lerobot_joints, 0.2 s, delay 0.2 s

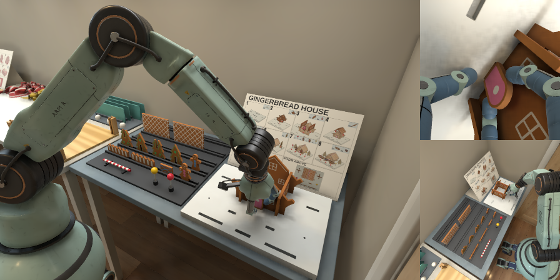R joints 66 34 100 44 40 -94, 272 -483 59, 36 -4 -93, 93 -9 36, 37, tips 0 -25 147, 24 15 147, -23 12 147. Torso joints 226. Base. Camera -283 -556 573, 81 33 -49, 38 -92 1
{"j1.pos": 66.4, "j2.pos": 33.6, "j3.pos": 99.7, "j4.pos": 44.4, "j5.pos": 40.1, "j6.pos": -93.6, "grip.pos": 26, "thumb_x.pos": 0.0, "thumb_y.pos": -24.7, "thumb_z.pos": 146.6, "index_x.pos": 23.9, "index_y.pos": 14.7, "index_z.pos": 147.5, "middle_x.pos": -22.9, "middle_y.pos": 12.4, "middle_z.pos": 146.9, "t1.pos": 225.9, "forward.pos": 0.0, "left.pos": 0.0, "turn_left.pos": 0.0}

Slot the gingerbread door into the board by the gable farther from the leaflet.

{"j1.pos": 66.2, "j2.pos": 33.8, "j3.pos": 99.7, "j4.pos": 44.7, "j5.pos": 39.8, "j6.pos": -93.8, "grip.pos": 15, "thumb_x.pos": 0.0, "thumb_y.pos": -25.4, "thumb_z.pos": 146.6, "index_x.pos": 20.0, "index_y.pos": 15.5, "index_z.pos": 145.5, "middle_x.pos": -19.8, "middle_y.pos": 13.6, "middle_z.pos": 145.0, "t1.pos": 225.8, "forward.pos": -0.1, "left.pos": -0.1, "turn_left.pos": 0.0}
